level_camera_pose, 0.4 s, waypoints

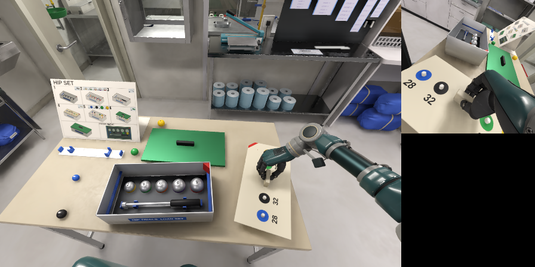R 259 604 316, -4 97 -24, -99 0 14, 10, tips 17 34 124, 19 60 125, 3 58 125, -12 56 121, -28 56 109. Base. Camera 692, 0 74 67, 100 0 0
R565651329496597476401500514010t500500500i500500500m500500500r500500500l500500500 B500500500

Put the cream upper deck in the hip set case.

R553633328493597476404500527000t501530487i501481492m501490495r500499499
